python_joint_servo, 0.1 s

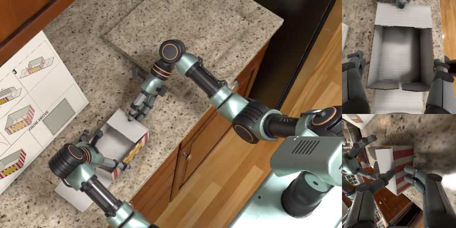R joints 32 6 71 55 -101 98, 577 -105 975, -2 76 -65, 2 -65 -76, 23, tips 0 -21 145, 12 19 146, -12 19 147. L joints 30 -8 79 30 -102 15, 571 36 964, 3 -60 -80, -100 -4 0, 126, tips 0 83 141, 12 -81 143, -12 -82 142. Torso joints 788. Base. Camera 86 456 2425, 25 -39 -89, -77 -63 6
right.servo_j([0.567, 0.097, 1.237, 0.967, -1.767, 1.706])
right.gripper.move(0.023)
right.move_thumb(0.000, -0.021, 0.145)
right.move_index(0.012, 0.019, 0.146)
right.move_middle(-0.012, 0.019, 0.147)
left.servo_j([0.525, -0.147, 1.374, 0.525, -1.787, 0.258])
left.gripper.move(0.126)
left.move_thumb(0.000, 0.083, 0.141)
left.move_index(0.012, -0.081, 0.143)
left.move_middle(-0.012, -0.082, 0.142)
torso.move(0.788)
base.move(0.000, 0.000, 0.000)

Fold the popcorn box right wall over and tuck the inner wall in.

right.servo_j([0.564, 0.093, 1.232, 0.955, -1.766, 1.704])
right.gripper.move(0.008)
right.move_thumb(0.000, -0.017, 0.145)
right.move_middle(-0.012, 0.019, 0.146)
left.servo_j([0.528, -0.146, 1.369, 0.526, -1.786, 0.257])
left.move_thumb(0.000, 0.083, 0.140)
left.move_index(0.012, -0.082, 0.143)
